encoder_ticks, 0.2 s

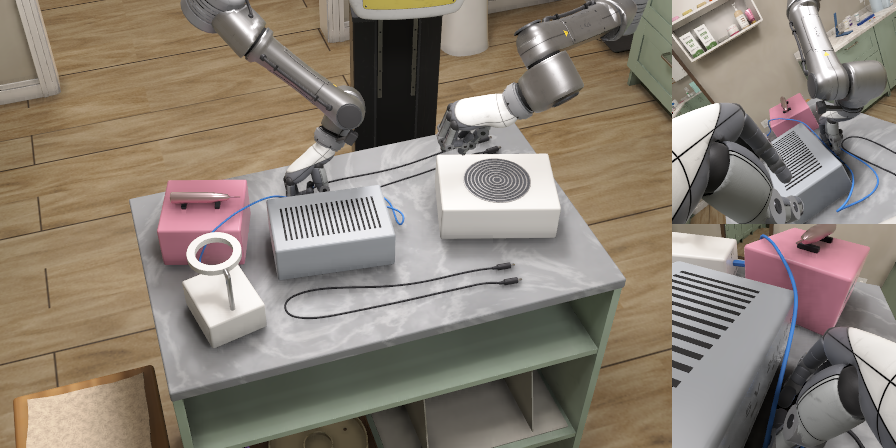R joints 91 52 -112 106 -122 78 -2, 603 -262 5, 41 13 -90, 9 -99 -11, 0, tips 18 40 122, 19 61 124, 7 47 80, -11 43 71. L joints 83 39 -58 72 126 -69 -44, 693 1 233, -15 -24 -96, 3 97 -25, 7, tips 16 -34 134, 17 -67 135, 7 -47 80, -11 -43 72. Torso joints 709. Base. Camera 2025 -300 1338, -72 4 -69, 8 100 -3
3086,2637,778,3255,663,2935,2027,0,18,40,122,19,61,124,7,47,80,-11,43,71,2993,2489,1388,2871,3483,1258,1550,7,16,-34,134,17,-67,135,7,-47,80,-11,-43,72,709,0,0,2048

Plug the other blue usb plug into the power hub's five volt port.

3085,2647,775,3280,655,2942,2042,0,18,40,122,19,60,124,7,47,80,-11,43,72,2993,2489,1388,2871,3483,1258,1550,7,16,-34,134,16,-67,135,7,-47,81,-11,-44,72,709,0,0,2048
